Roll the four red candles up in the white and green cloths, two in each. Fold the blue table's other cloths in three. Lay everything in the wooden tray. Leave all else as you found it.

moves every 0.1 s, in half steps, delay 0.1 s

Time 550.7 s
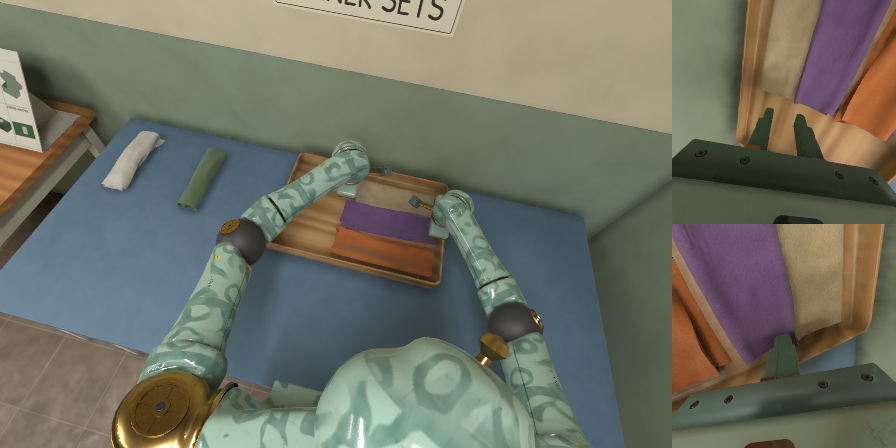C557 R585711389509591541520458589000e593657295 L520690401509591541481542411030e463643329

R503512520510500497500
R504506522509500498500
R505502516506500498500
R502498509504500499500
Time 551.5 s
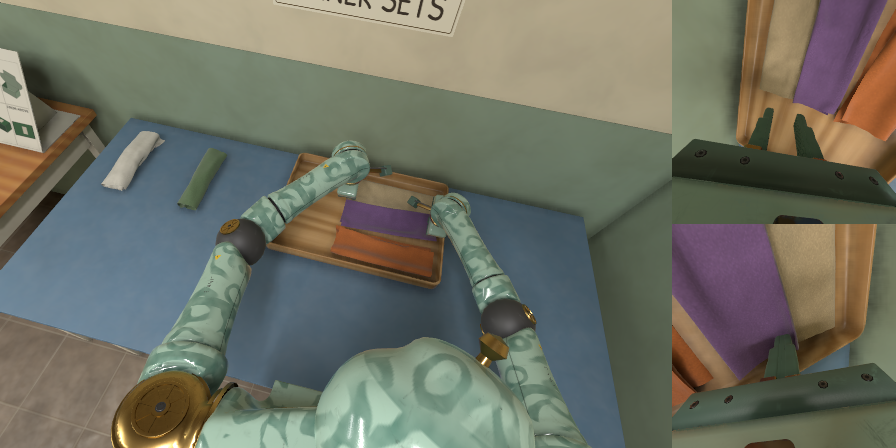C557 R585712394511588547519452586000e590655297 L520690401509591541481542411030e463643329

R501454502502508503500 L499496498499492496500
R500458500503516508512 L497496500500484493508
R499462498501524512500 L494498499497476490500
R500468497501528514507 L496498498497472485505
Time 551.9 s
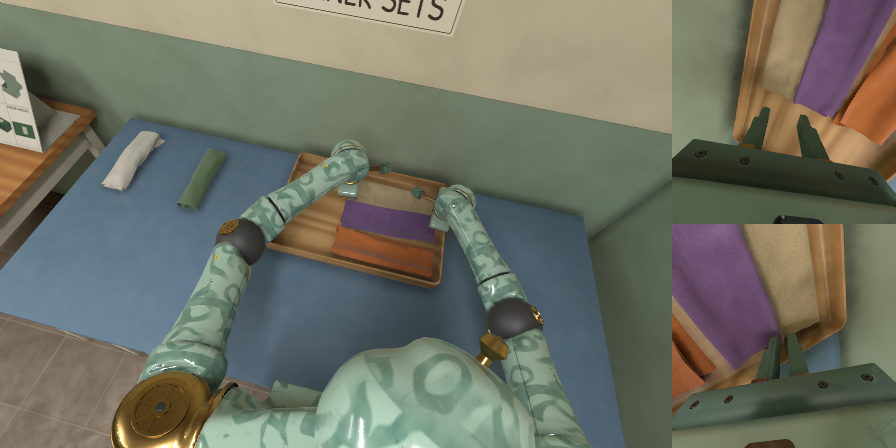C557 R586703394511588547531452582012e593654297 L520689402509591541493542410039e462643329

R499470498503530515500e507490502 L499498498497470485500
R500474497503532515507 L499496498497468485505
R499474496502532516500 L498496497497468485500
R495476494501530514508 L496498498497470485504
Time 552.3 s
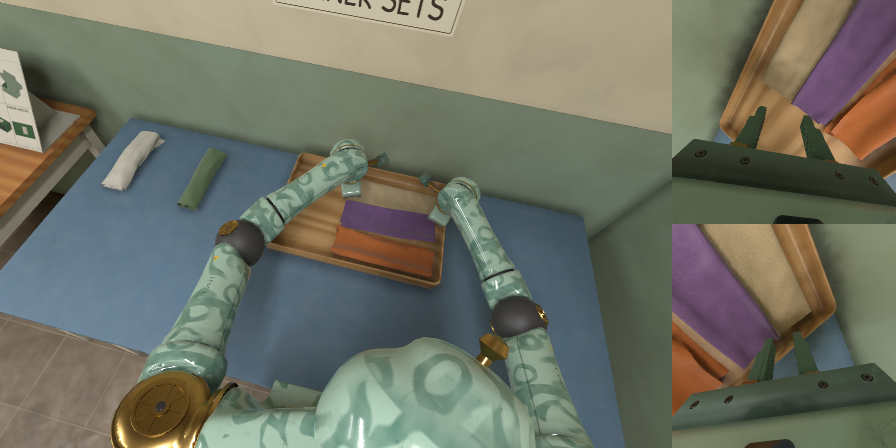C557 R586697393511588546554456572026e594652297 L519689401509591541519539410049e462644329

R495478494501530514500 L496498498497470485500
R496480495502530516507 L496498495497470485505
R498480494503532515500 L496498495497470485500
R497482492502532513507 L495498496497470485504
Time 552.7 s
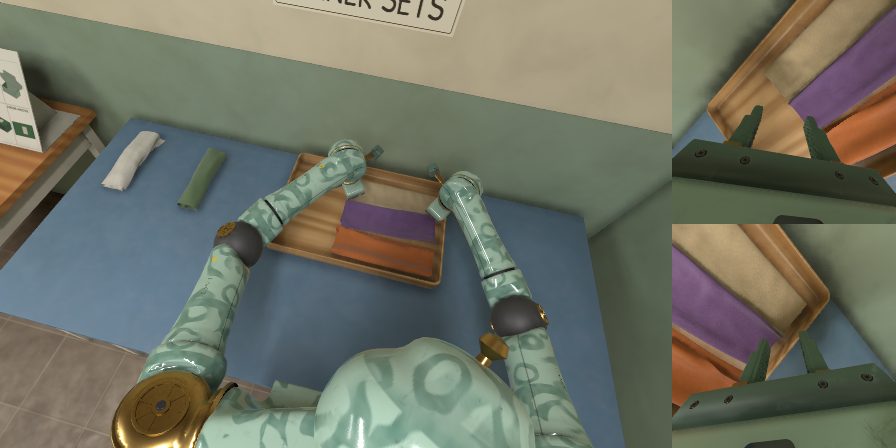C557 R585693392511589545574462556041e594652297 L519689401510591541543534416058e461645329

R496482491501530514500 L496498498497470485500
R495484489502530516507 L498498497495468486505
R495486489503530515500 L496498495495468486500
R496486488502530513508 L495498494498470487505
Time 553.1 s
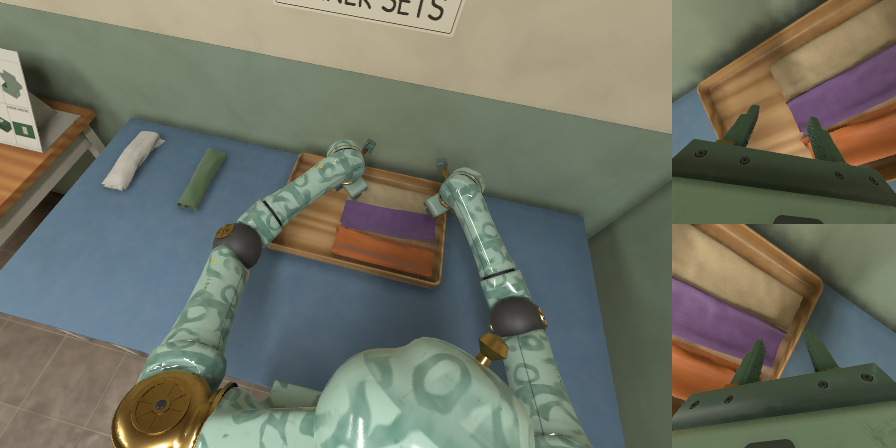C557 R584690390511589544588471537055e593654297 L518689400509591541565526428067e461646328

R495486489501530514500 L494498495498470487500
R493490488502532516507 L495498494497470485504
R492492486502532516500 L496498495497470485500
R492492486502530513507 L496498495497470485505
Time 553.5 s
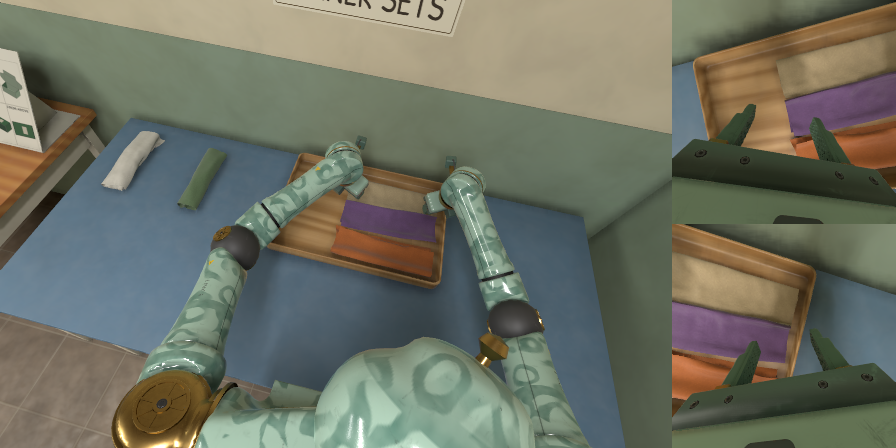C557 R582688388510590543597482515070e593655296 L517689399509591541582517445076e459647328

R491492484502530513500 L497496492497470485500
R490494483502530516507e502512493 L497498492497470485505e491500502
R490494483502530516500 L495498494497468485500
R493496483502530513504 L495498494497470485500
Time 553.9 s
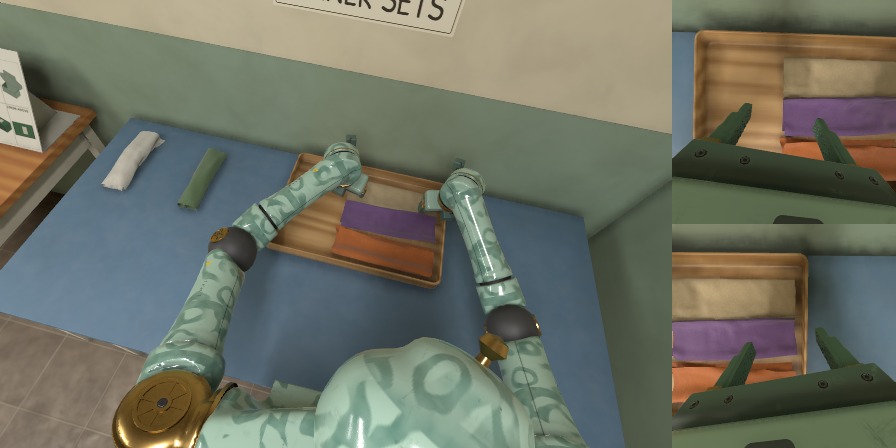C557 R581686384509590542599493492084e593658295 L516688398510591541594506465086e458648328

R491498484501524512500 L495498494497476490500
R493498488502518509500 L496498495497484492500
R497498492501510504500 L499498496499492496500
L500500497499496498503
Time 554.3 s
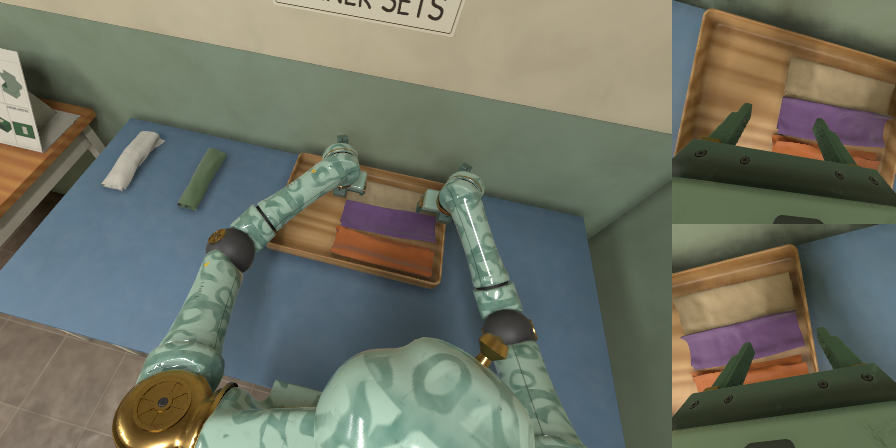C557 R579686382509590542598500478088e592661293 L515688397510591541598500478086e457649328

L500500500500500500500
L500498500
hold
hold
B500502500
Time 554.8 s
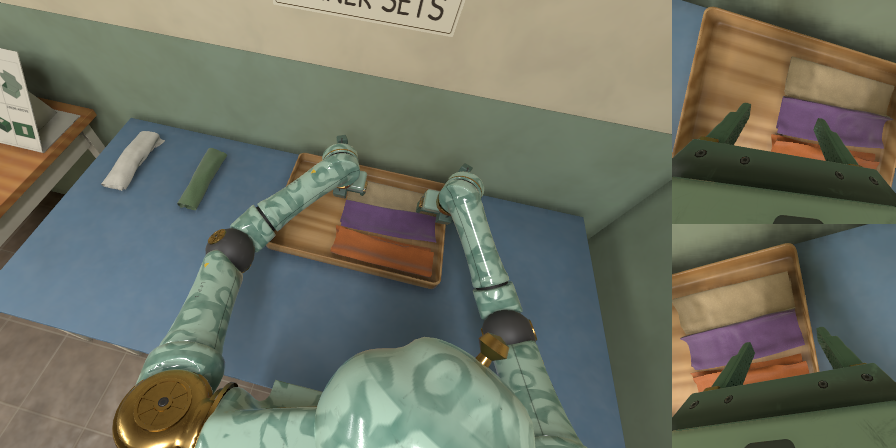C557 R579686382509591541598500478088e592661293 L515688397510591541598500478089e457649327

B500506500
B500511500
B500517500
B500524500
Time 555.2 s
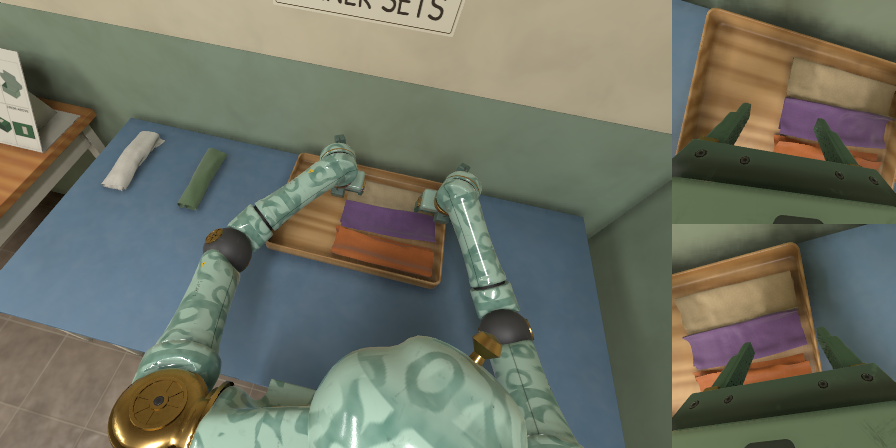C557 R576686383509591541598500479088e588661294 L512688398510591541598500478089e452649328

B500530500
B500535500
B500540501
B499544501
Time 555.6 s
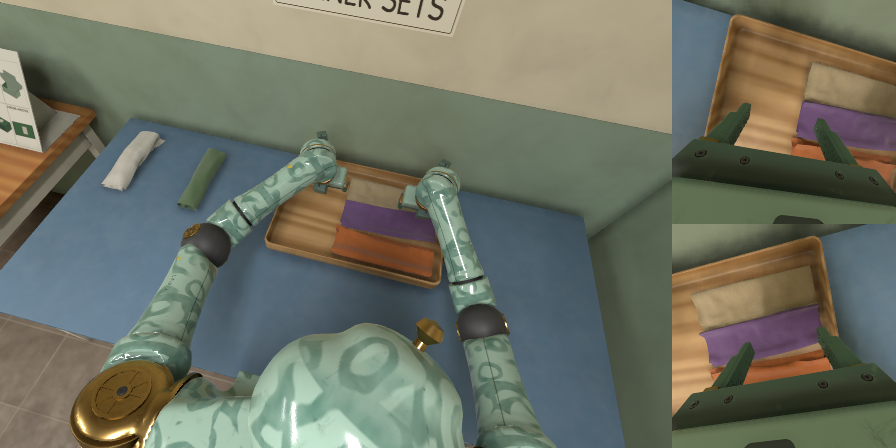C557 R563686386509591541598500479088e573661298 L499688401510591541598500478089e438649332

B499549500
B499553500
B500557500
B500560501
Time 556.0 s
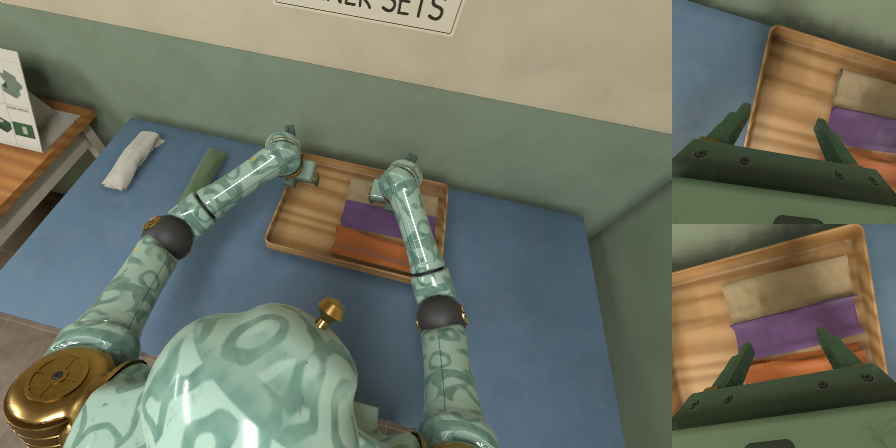C557 R541686390509591541598500479088e551661302 L478688405510591541598500478089e416649336

B499563501
B499565501
B500566500
B500567500
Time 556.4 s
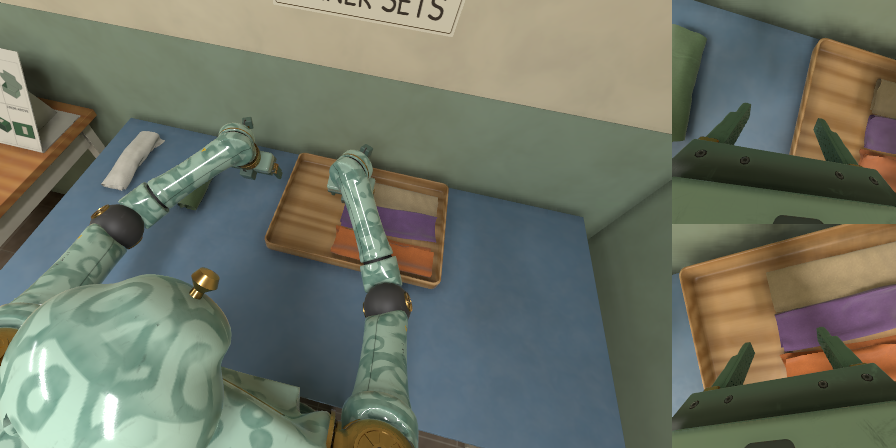C557 R514686396509591541598500479088e524661308 L450688411510591541598500478089e388649342

B499567500
B499567501
B499567501
B499566500
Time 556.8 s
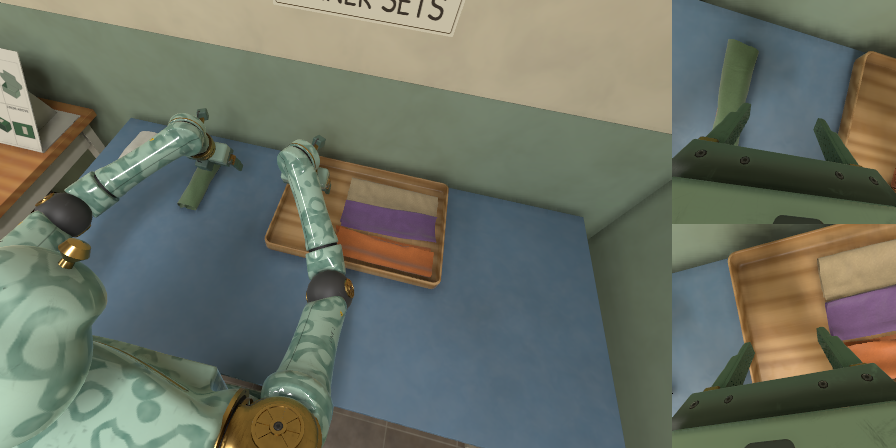C557 R486686402509591542598500479088e495661314 L422688417510591541598500478089e360649347

B500564500
B500561501
B499558501
B499555500
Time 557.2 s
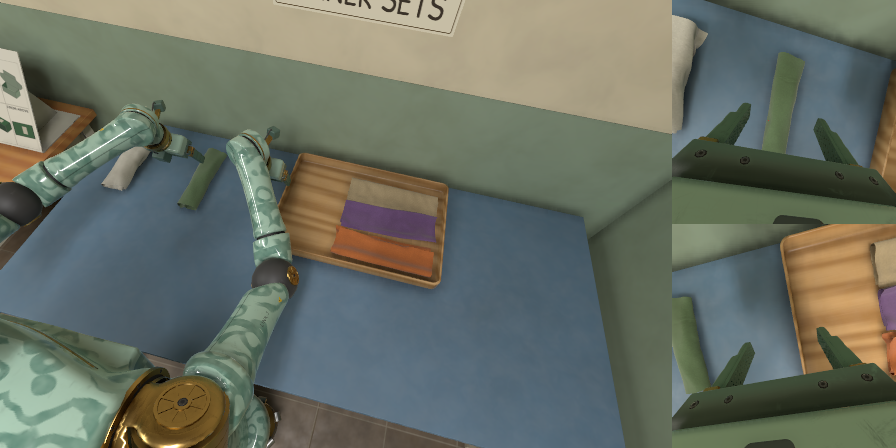C557 R459686408509591541598500479088e469661320 L395689423510591541598500478089e333649353

B500552500
L502498499 B500547500
R500500500 B499542501
B499538501
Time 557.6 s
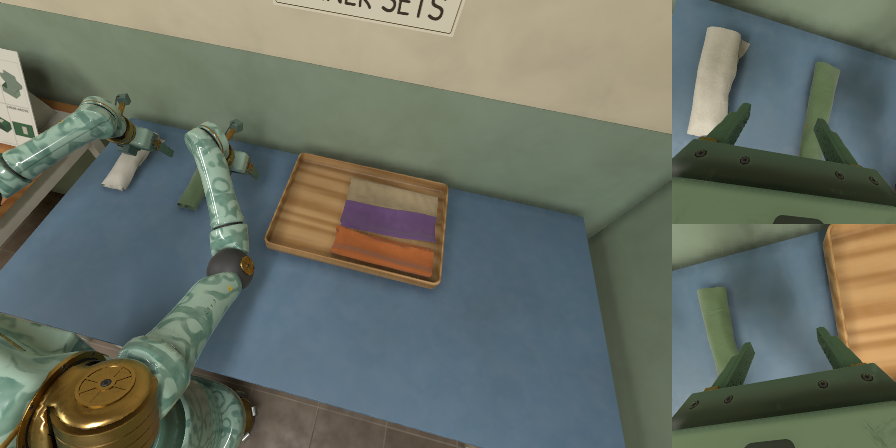C557 R437686412509591541598500479088e449661324 L373689427510591541598499478089e313649357

B500533500
B500527500
B500520500
B500514500
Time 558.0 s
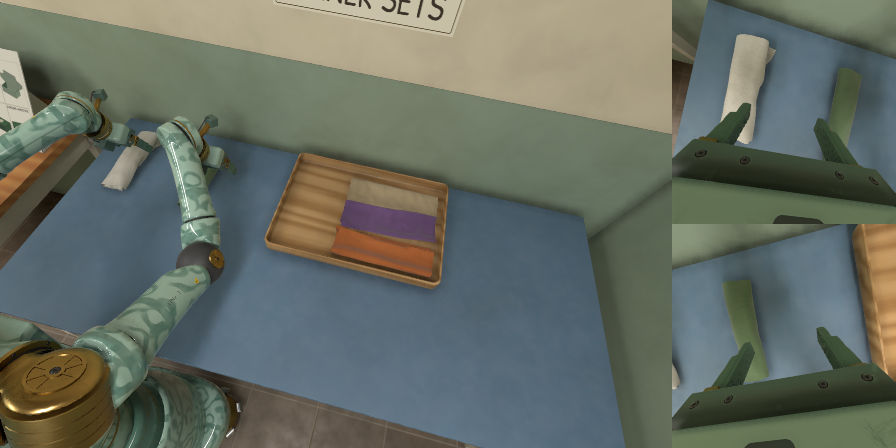C557 R424686415509591541598500479088e437661326 L360689430510591541598499479089e301649359

B500509500
hold
hold
hold
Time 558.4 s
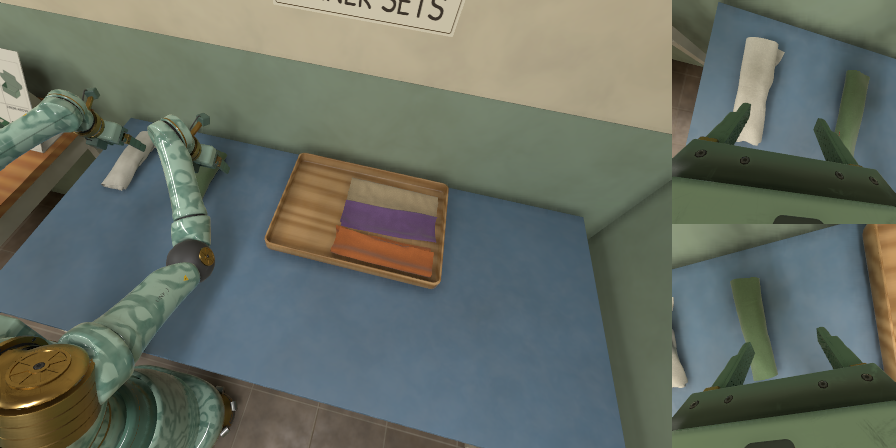C557 R421686415509591541598500479088e434661327 L357688430510591541598499479089e299649360

hold
B504500500
B509500500
B513500500
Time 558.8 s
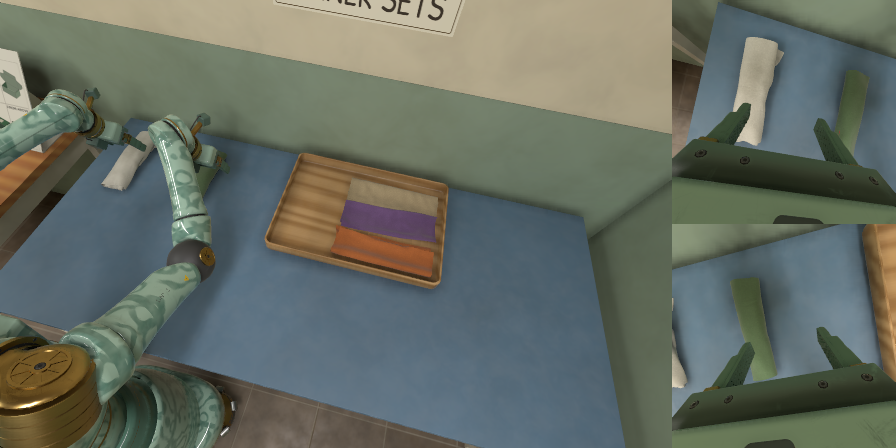C557 R421686416509590542598500479088e435661329 L357688431509591541598500479089e299649362

B513500500
B512500500
B508500500
hold
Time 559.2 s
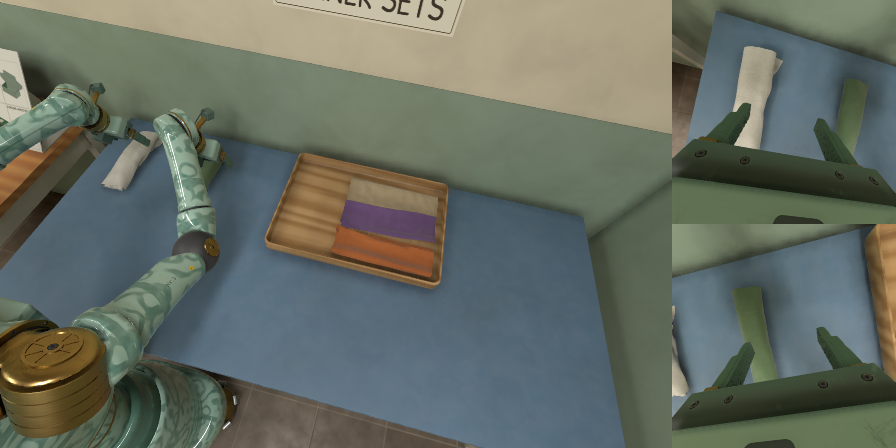C557 R422686422509591541598500479088e436661333 L359688437509591541598500479089e301649366

hold
hold
hold
hold
